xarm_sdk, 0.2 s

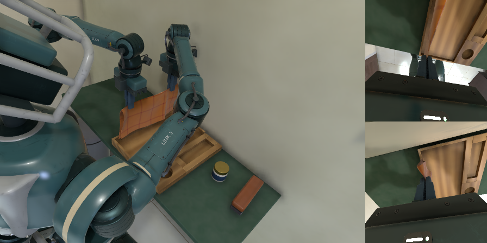R 564 -16 176, 0 0 -100, -19 -98 0, 2. L 377 22 175, 0 0 -100, -20 -98 0, 2. Base. Camera -120 -434 701, 68 34 -65, 55 -82 15
right.set_servo_cartesian([563.7, -16.1, 176.5, -179.8, 0.2, -10.9])
right.set_gripper_position(18)
left.set_servo_cartesian([377.3, 22.5, 175.0, -179.9, 0.0, -11.5])
left.set_gripper_position(18)
base.move(0.0, 0.0, 0.0)

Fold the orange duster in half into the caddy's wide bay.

right.set_servo_cartesian([564.0, -15.9, 176.3, -179.8, 0.2, -10.9])
right.set_gripper_position(34)
left.set_servo_cartesian([377.3, 22.5, 175.0, -180.0, 0.1, -11.5])
left.set_gripper_position(31)
base.move(-0.4, -5.4, 0.1)
